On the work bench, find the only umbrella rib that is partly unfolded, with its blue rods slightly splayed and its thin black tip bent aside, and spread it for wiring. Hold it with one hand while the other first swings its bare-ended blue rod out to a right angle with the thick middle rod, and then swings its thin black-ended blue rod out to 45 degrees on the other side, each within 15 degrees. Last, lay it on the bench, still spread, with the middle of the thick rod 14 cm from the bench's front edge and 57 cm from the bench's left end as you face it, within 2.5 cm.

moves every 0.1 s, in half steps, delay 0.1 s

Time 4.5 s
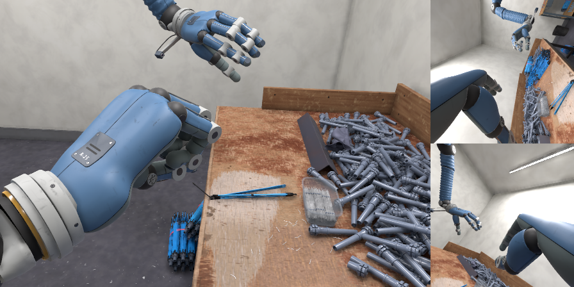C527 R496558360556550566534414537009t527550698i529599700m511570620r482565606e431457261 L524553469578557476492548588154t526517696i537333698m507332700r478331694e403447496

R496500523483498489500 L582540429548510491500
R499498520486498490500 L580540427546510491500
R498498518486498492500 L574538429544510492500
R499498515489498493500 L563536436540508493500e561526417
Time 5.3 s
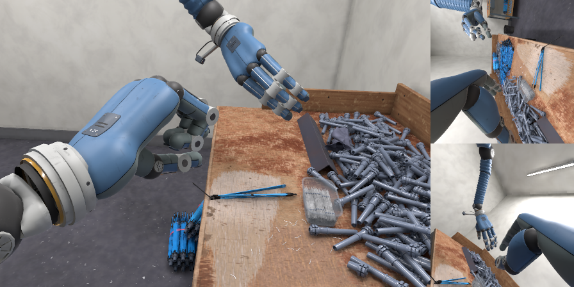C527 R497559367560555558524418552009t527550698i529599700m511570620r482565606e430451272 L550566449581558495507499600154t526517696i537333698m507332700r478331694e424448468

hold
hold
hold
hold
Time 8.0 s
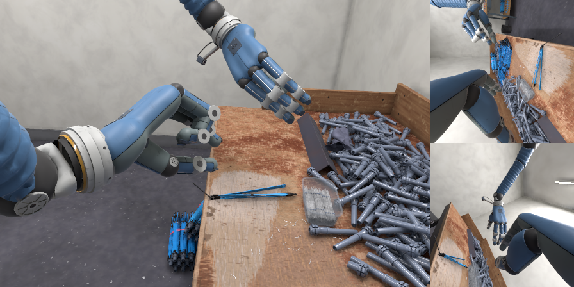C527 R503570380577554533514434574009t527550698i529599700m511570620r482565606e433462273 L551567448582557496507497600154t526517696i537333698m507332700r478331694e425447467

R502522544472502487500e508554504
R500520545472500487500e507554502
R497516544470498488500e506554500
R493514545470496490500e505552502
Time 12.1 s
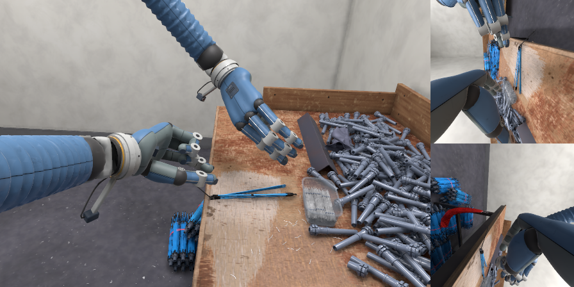C527 R501604415589542516484495599009t527550698i529599700m511570620r482565606e434525275 L551596448582557496507497600154t526517696i537333698m507332700r478331694e425476467

R497538499e500550506 L497536499e509564495
R497524499e500538506 L497524499e506554493
R499510496e501524508 L497510499
Re500510506
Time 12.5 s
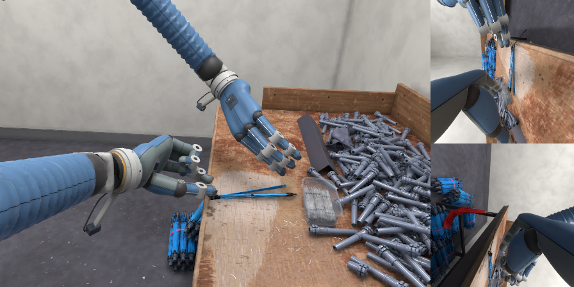C527 R501612415589542516484495599009t527550698i529599700m511570620r482565606e434532275 L551604448582557496507497600154t526517696i537333698m507332700r478331694e425484467

hold
hold
hold
hold
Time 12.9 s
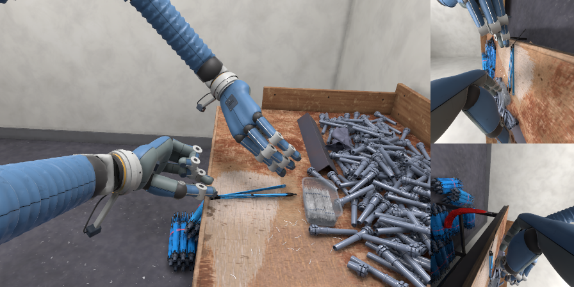C527 R501612415589542516484495599009t527550698i529599700m511570620r482565606e434533275 L551604448582557496507497600154t526517696i537333698m507332700r478331694e425485467

R497510499
R496520500
R497528499502502499500
R497522499
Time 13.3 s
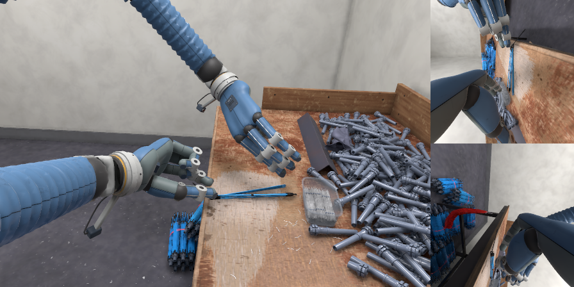C527 R501614415589543516484495599009t527550698i529599700m511570620r482565606e434534275 L551604448582557496507497600154t526517696i537333698m507332700r478331694e425485467

R499518496
R499512498
R501514497
R502514499
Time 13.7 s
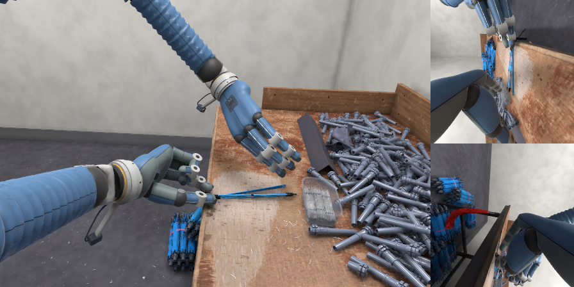C527 R501618415589542516485494599009t527550698i529599700m511570620r482565606e434538276 L551604448582557496507497600154t526517696i537333698m507332700r478331694e425485467

hold
hold
hold
Rt501507500i500495500
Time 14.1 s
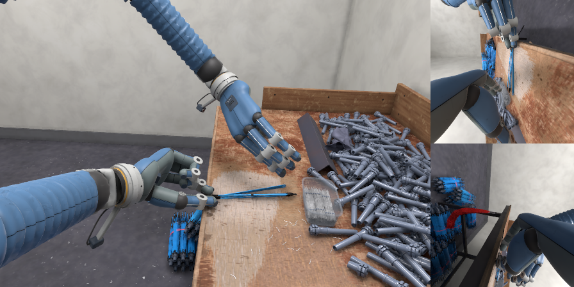C527 R501620415589542516485494599008t525550698i529599700m511570620r482565606e433540276 L551604448582557496507497600154t526517696i537333698m507332700r478331694e425485467

hold
Rt502507500i501494500
Rt501506500i501493500
Rt501506500i501493500
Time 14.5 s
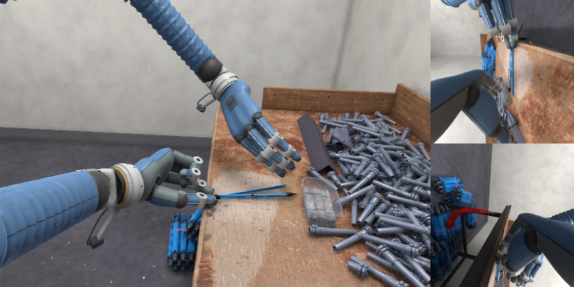C527 R501620415589542516485494599000t525557698i529595701m511570620r482565606e433540276 L551604448582557496507497600154t526517696i537333698m507332700r478331694e425485467

Rt501506499i501492499
Rt501506499i501491499
Rt501503499i501494498
Rt501505499i501493498m500500497r500500497
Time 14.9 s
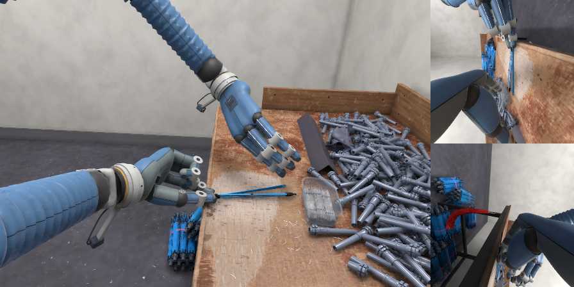C527 R501620415589542516485494599000t526562698i530589701m511570620r482565606e433540276 L551604448582557496507497600154t526517696i537333698m507332700r478331694e425485467

Rt501508497i501490496m500499495r500500495
Ri502490497m500499495
Rm500500495r500500495
R499498496499500498500t501507498m500500495r500500495
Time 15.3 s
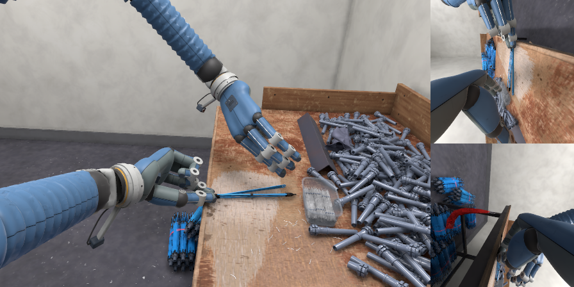C527 R501620415589542516485494599000t526564697i530589701m511569614r482565601e433540276 L551604448582557496507497600154t526517696i537333698m507332700r478331694e425485467

R497492497499500496500m500500495
R497484497500500494500m500500495r500501496e498510501
R497478497502500493500m500500495r500501496
R497476497502500493500t501507498i501492497m500500495r500501496
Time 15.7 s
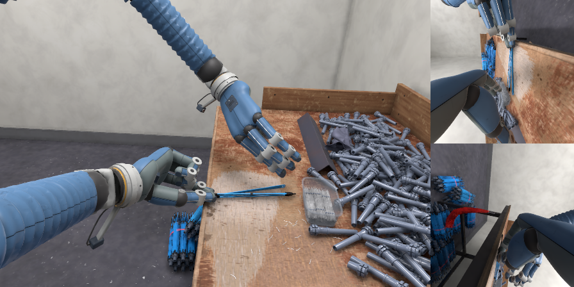C527 R501618415590540516485494599000t526563697i530588700m511570608r482565596e433540276 L551604448582557496507497600154t526517696i537333698m507332700r478331694e425485467

R497478499502500493500t500504499i500495498m500501496r500501497
R497482499t500503499i500496499m500502498r500502499
Rt501503499m500501501r500501501
R499492498499500498500m500500503r500500502
